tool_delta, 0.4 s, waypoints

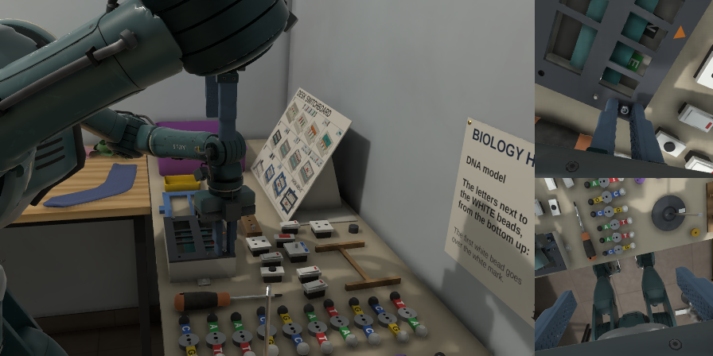R -58 173 681, 0 100 0, 24 0 -97, 110. L -68 498 920, 0 100 -1, 90 0 44, 15. Base. Camera 562, 1 35 94, 100 -4 0

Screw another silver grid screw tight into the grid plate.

L500500500500500507485 B500500500
